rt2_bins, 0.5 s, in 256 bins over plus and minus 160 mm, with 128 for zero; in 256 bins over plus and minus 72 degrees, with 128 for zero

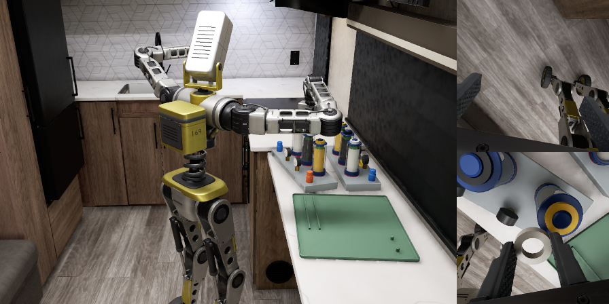R 414 -248 232, 0 0 -100, 28 -96 0, 38. L 359 395 296, 0 0 -100, 0 -100 0, 110. Base. Camera -1020 -1314 862, 62 69 -38, 74 -67 -1

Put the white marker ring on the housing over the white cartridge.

0 188 205 128 128 128 154 186 128 128 128 128 128 128 0 128 128 128
